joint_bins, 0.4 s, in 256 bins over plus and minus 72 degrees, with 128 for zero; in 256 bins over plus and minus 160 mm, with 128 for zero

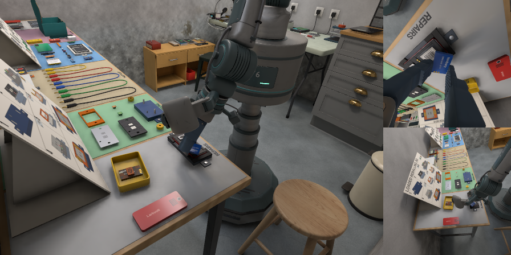R joints 5 58 89 -41 31 122, 662 -146 853, 11 -35 -93, 99 -1 12, 32. Torso joints 266. Base. Camera 1139 -5 1249, -80 -21 -56, -29 96 5

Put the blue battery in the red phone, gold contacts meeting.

128 130 123 139 144 150 74 128 128 128 128
